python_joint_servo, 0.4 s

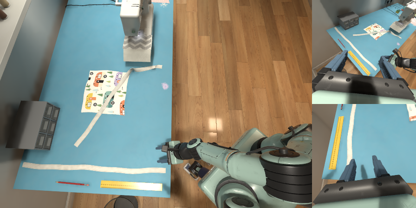R joints -78 64 -35 121 151 28 37, 295 226 832, 38 53 -76, 81 -59 -1, 49. L joints 43 -37 -26 134 42 52 76, 172 410 1117, 81 -3 -59, -7 -100 -5, 94. Torso joints 340. Camera 285 238 1646, 25 -20 -95, -67 -74 -2
right.servo_j([-1.362, 1.110, -0.611, 2.107, 2.636, 0.496, 0.640])
right.gripper.move(0.049)
left.servo_j([0.745, -0.652, -0.459, 2.344, 0.740, 0.904, 1.324])
left.gripper.move(0.094)
torso.move(0.340)

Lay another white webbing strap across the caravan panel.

right.servo_j([-1.550, 1.236, -0.615, 2.046, 2.690, 0.465, 0.796])
left.servo_j([0.745, -0.653, -0.457, 2.343, 0.741, 0.904, 1.326])
